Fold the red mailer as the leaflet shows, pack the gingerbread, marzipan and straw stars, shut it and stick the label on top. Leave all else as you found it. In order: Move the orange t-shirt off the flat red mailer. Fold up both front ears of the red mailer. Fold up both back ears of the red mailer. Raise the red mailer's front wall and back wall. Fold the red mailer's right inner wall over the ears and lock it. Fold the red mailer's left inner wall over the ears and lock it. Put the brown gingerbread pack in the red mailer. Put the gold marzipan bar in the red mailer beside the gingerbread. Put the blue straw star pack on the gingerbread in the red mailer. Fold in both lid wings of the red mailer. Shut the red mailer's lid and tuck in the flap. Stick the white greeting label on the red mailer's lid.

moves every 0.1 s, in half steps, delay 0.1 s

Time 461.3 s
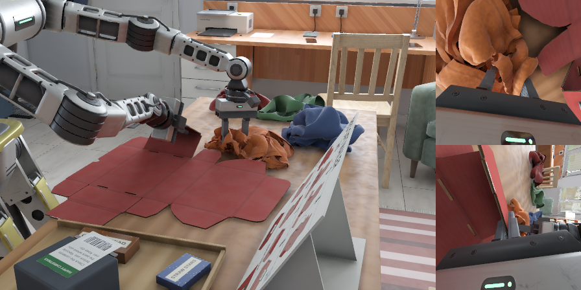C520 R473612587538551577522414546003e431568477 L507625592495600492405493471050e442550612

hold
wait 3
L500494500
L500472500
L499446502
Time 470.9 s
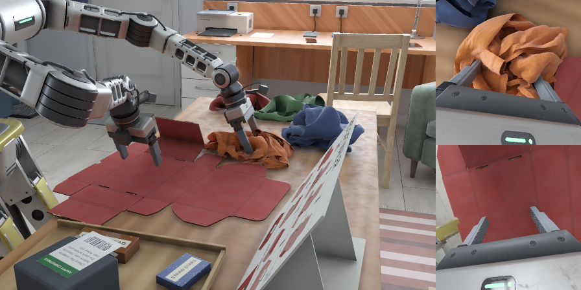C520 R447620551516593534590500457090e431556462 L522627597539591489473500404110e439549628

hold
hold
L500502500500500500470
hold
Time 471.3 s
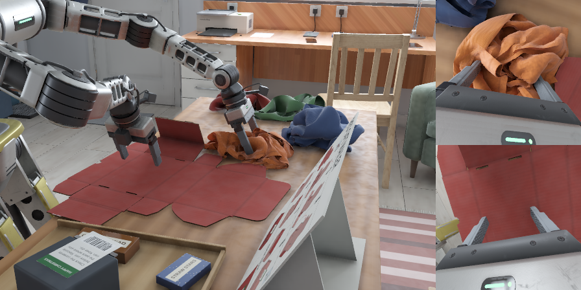C520 R447620551516593534590500457090e431556462 L522628597539591489473500404105e439550627

hold
hold
L500500500500500500470
hold
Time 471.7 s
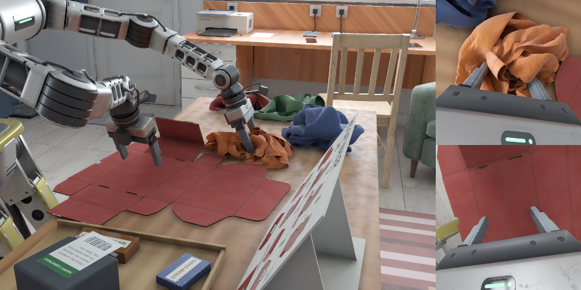C520 R447620551516593534590500457090e431556462 L522628597539591489473500404066e439550627

hold
hold
L500500500500500500490
L500502500500500500490
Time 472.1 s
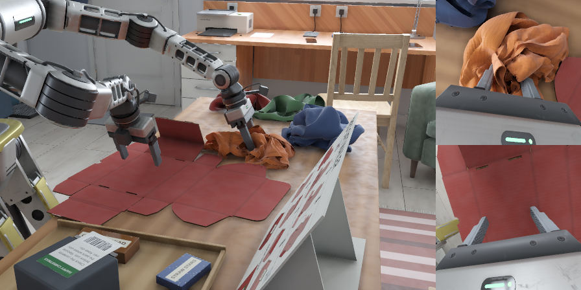C520 R447620551516593534590500457090e431556462 L522628597539591489473500404041e439549627

L500502500500500500490
L500502500500500500490
L500500500500500500494
hold
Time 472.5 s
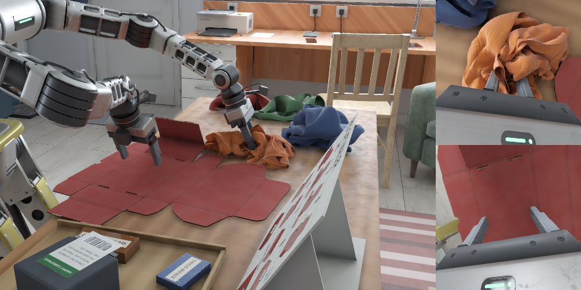C520 R447620551516593534590500457090e431556462 L522628597539591489473501404026e439550628

hold
L500502500500500500490
L500502500500500500490
L498502499500502500491
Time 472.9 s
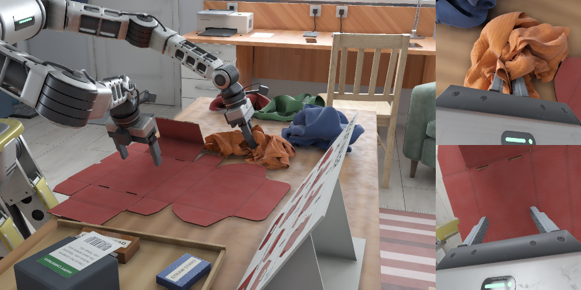C520 R447620551516593534590500457090e431556462 L522628597540591489473501404018e439549628

L500502500499502502491
L500502500499500502493
L500502500500498500493
L500502500500500500493
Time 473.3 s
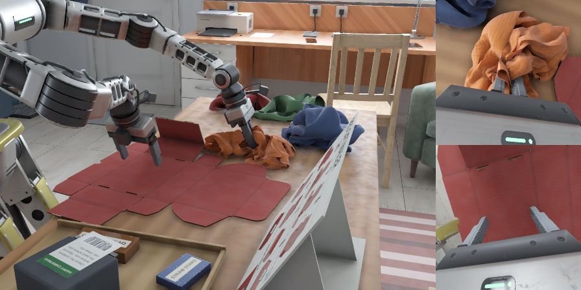C520 R447620551516593534590500457090e431556462 L522628597539591489473500404014e439550628

hold
hold
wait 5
L497492515
L495482533501500503500
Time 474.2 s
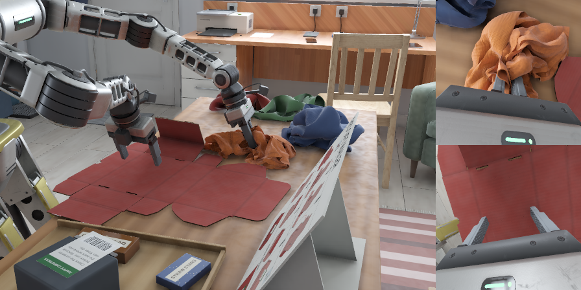C520 R447620551516593534590500457090e431556462 L522628597539591489472500404013e439550628

L494474546
L491472549501500503500
L488474552502500504500
L485478552501500506500
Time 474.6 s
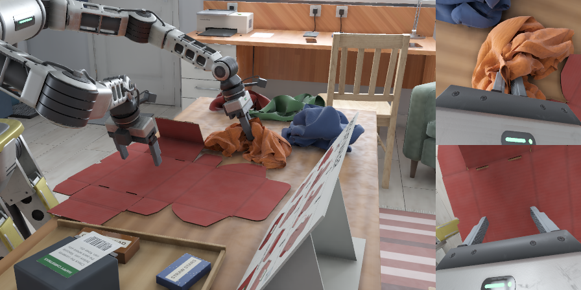C520 R447620551516593534590500457090e431556462 L520623605538592490472501404013e437547635

L480484552499500504500e485482538
L475488553499498504500
L470494552502498504500
L469498551502500504500
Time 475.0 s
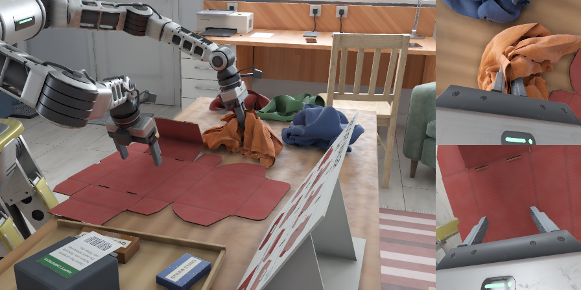C520 R447620551516593534590500457090e431556462 L516620616535593490473500404013e433543643

L467500550501500506500
L467500550
L467500550499500504500
L467500550501500506500
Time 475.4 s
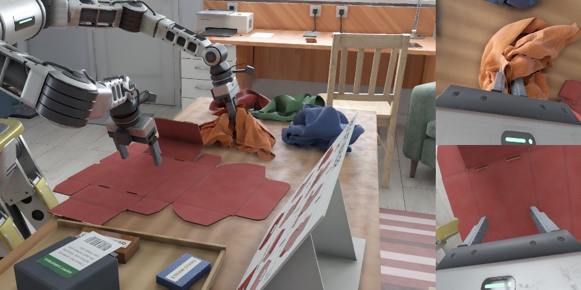C520 R447620551516593534590500457090e431556462 L509619627532594491473501404013e427542652

L467502550
L468502548501500503500e474490528
L467506550501500506500
L468506548
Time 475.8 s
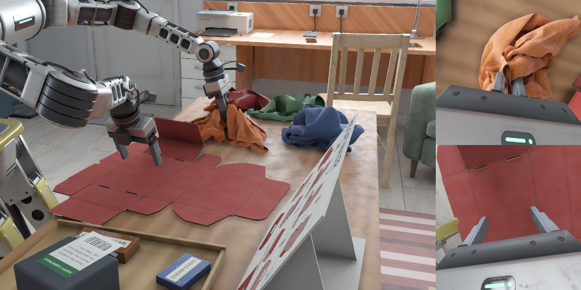C520 R447620551516593534590500457090e431556462 L502620638529595492473500404013e421540659

L468510548501500506500
L469510547
L474510543501500503500
L478508533501500503500
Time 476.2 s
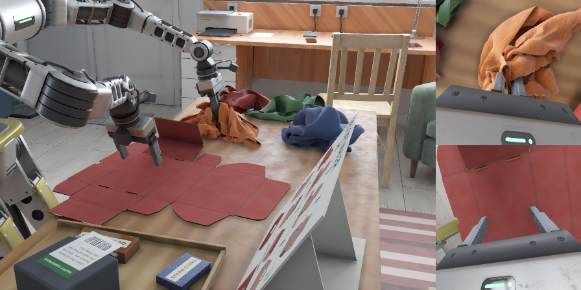C520 R447620551516593534590500457090e431556462 L495621648526596493472500404013e415540663

L488504518
L497502505
hold
hold
hold
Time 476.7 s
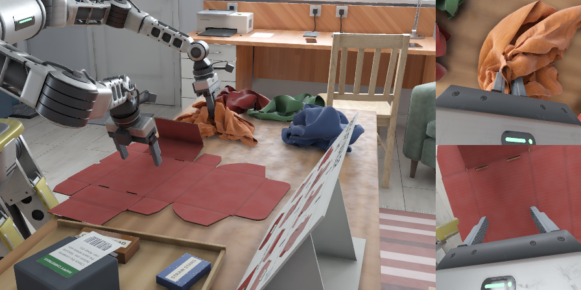C520 R447620551516593534590500457090e431556462 L492622653525597493472500404013e413541665

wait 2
L499476509
L500452519501500503500
L502440523
L501442520501498503500
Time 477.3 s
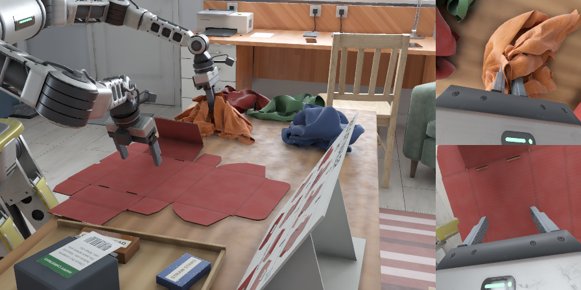C520 R447620551516593534590500457090e431556462 L492616656524597493472500404013e412539666

L501440517
L498440513501500503500e494474506
L499440509e495476504
L500440507501500503500e497478501
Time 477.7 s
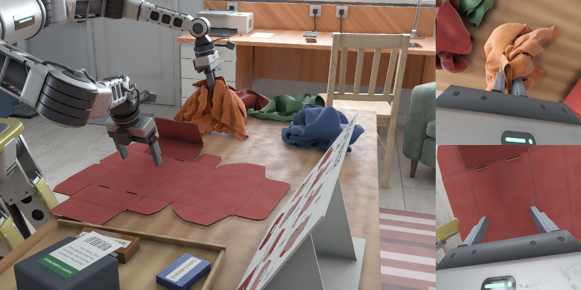C520 R447620551516593534590500457090e431555462 L492603659523597494472500404013e410534668

L498440503501500503500e499480502
L499440502501500503500e497480501
L497444501501500503500e500482500
L498456499e501482498
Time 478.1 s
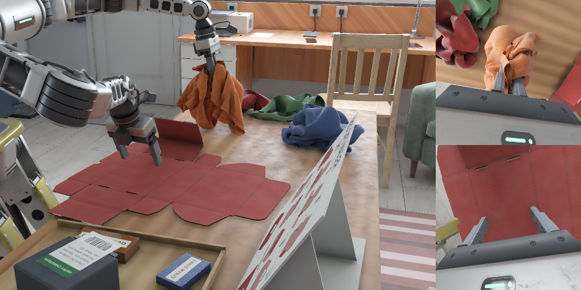C520 R447620551516593534590500457090e431555462 L492590660521598494472500404013e409530668

L501488498e501494498
L499524497
L499544497
L501548496
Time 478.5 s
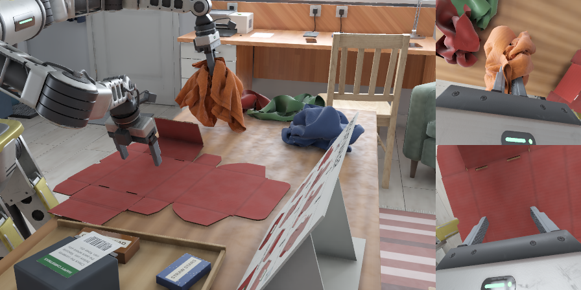C520 R447620551516593534590500457090e431556462 L492590659520598494472500404013e409529668

L501548496
L501550496
L499550494
L499548494
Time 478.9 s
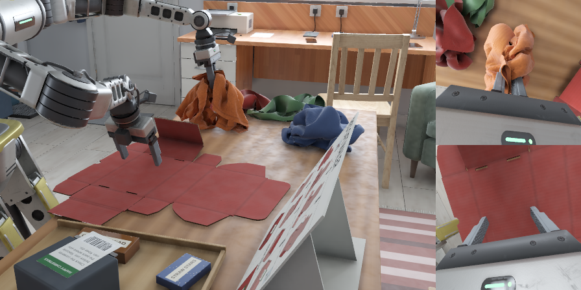C520 R447620551516593534590500457090e431556462 L492601658520598494472500404013e410532668

L501548496
L501548496
L501550496
L498548496
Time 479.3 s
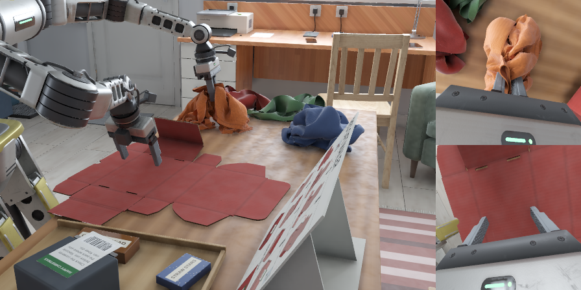C520 R447620551516593534590500457090e431556462 L492611657520598494472500404013e412536666

L498542496e513508492
L499532497500500500517e510504492
L501518498e505506496
hold
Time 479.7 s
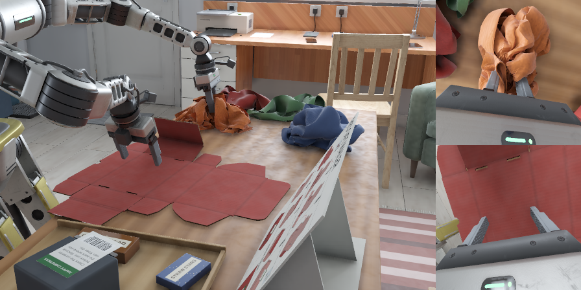C520 R447620551516593534590500457090e431555462 L492620657520598494472500404030e414539665

hold
L500498500500500500530
hold
hold
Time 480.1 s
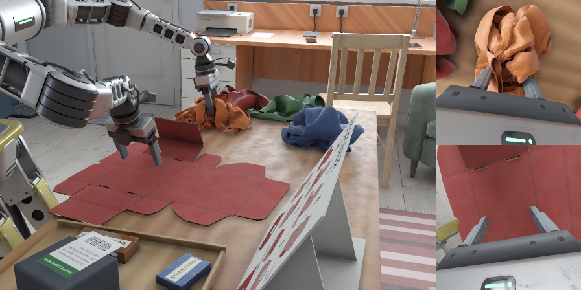C520 R447620551516593534590500457090e431556462 L492620657520598494472500404060e414539665

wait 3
L500496500500500500497
L494472501501502498500
L492446502501504496500
L489434502499504494500
